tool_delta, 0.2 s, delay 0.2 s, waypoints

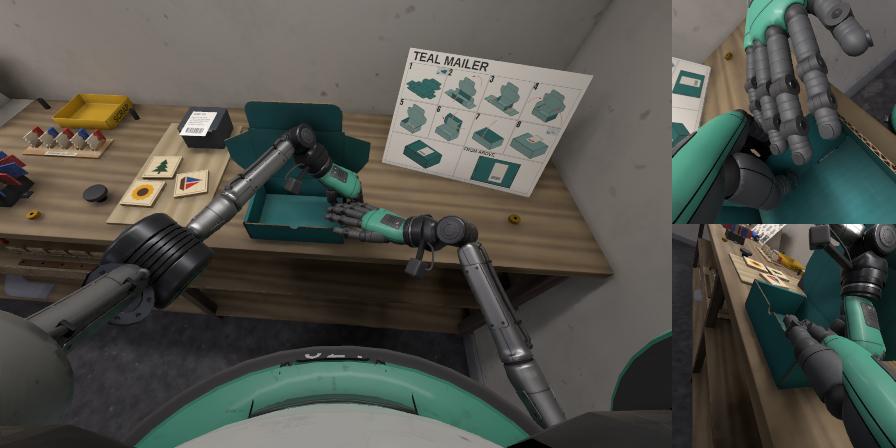R 51 530 299, -36 93 2, -74 -29 61, 30, tips 55 104 74, 27 144 97, 4 154 102, -18 145 98, -39 123 85. L 20 549 414, 0 100 -1, -98 1 19, 4, tips 16 -39 123, 21 -58 125, 4 -57 124, -12 -55 121, -27 -60 109. Base. Head -1 55. Camera 1437, 0 83 57, 100 0 0

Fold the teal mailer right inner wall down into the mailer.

R497497516501496501500t500500500i500500499m500499500r500500500l499500500 L501499500500500500496t498473487i498516493m500505498r501504499l500500500 B500500500
